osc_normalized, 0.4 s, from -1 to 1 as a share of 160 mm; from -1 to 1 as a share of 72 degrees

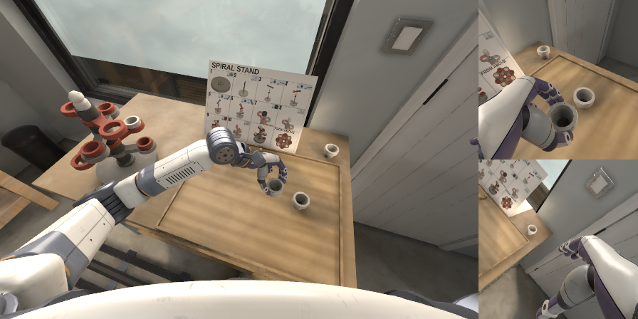R 304 -451 349, 0 0 -100, 100 0 0, 96, tips 15 -12 123, 21 106 124, 4 106 125, -13 107 122, -28 104 102. L 409 -110 105, -38 -33 -87, -67 74 1, 47, tips 15 -14 124, 23 -76 126, 6 -76 125, -10 -40 60, -21 -40 54. Base. Head 0 52. Camera 125 -1 593, 62 0 -79, 0 -100 0

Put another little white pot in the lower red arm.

[0.000, 0.000, 0.000, 0.000, 0.000, 0.000, -1.00, 0.000, 0.000, 0.000, 0.000, 0.000, 0.000, 0.000, 0.000, 0.000, 0.000, 0.000, 0.000, 0.000, 0.000, 0.000, -0.140, 0.386, 0.432, -0.001, -0.004, 0.012, 0.32, 0.000, 0.000, 0.000, 0.000, 0.000, 0.000, 0.000, 0.000, 0.000, 0.001, -0.006, -0.013, -0.003, -0.006, -0.014, 0.000, 0.000, 0.000, 0.000, 0.000]
